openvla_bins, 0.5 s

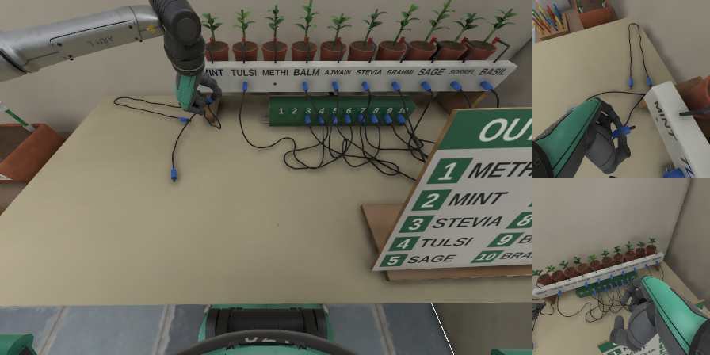R 290 -169 96, -61 27 74, 52 -57 64, 14, tips 17 26 106, 17 68 108, 6 43 74, -10 41 66, -22 39 60. L -141 -198 486, 44 13 89, 87 -31 -39, 2, tips 18 -34 106, 18 -57 108, 6 -45 63, -10 -43 56, -22 -42 51. Base. Head 0 43. Camera 408, 0 -57 -82

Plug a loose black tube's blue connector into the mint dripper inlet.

128 128 128 128 128 128 38 128 128 128 128 128 128 128 128 128 128 128 128 128 128 128 129 129 130 130 129 133 1 128 128 128 128 128 128 128 128 128 128 128 128 128 128 128 128 128 128 128 128
